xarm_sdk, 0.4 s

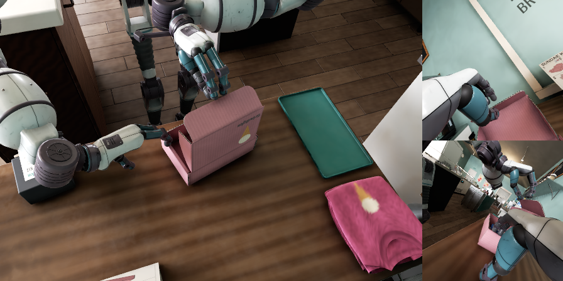R 619 -264 65, -5 44 -90, -10 89 44, 99, tips 21 -2 153, 30 118 154, 6 118 154. L 642 -87 261, 74 10 -67, -66 -10 -74, 21, tips 22 -39 153, 30 -81 155, 5 -81 155. Base. Camera 1097 -327 835, -48 26 -84, 42 91 4
right.set_servo_cartesian([618.7, -263.6, 65.3, 153.8, 0.1, -173.4])
right.set_gripper_position(709)
right.move_thumb(21.1, -2.0, 153.2)
right.move_index(29.7, 117.7, 154.4)
right.move_middle(6.0, 117.7, 154.5)
left.set_servo_cartesian([641.6, -86.7, 261.5, -131.8, -0.4, -81.6])
left.set_gripper_position(151)
left.move_thumb(21.6, -39.4, 152.8)
left.move_index(30.2, -80.6, 154.9)
left.move_middle(5.4, -81.2, 155.2)
base.move(0.0, 0.0, 0.0)

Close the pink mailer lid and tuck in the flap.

right.set_servo_cartesian([617.9, -265.1, 57.5, 155.1, -0.5, -173.3])
right.set_gripper_position(604)
right.move_thumb(21.3, -2.3, 153.2)
right.move_index(29.7, 117.1, 154.4)
right.move_middle(6.4, 107.7, 155.2)
left.set_servo_cartesian([653.3, -92.4, 277.5, -148.8, -0.3, -81.1])
left.set_gripper_position(394)
left.move_thumb(21.6, -19.4, 153.3)
left.move_index(30.2, -97.9, 154.7)
left.move_middle(5.9, -96.5, 154.6)
base.move(0.0, 0.1, 0.0)
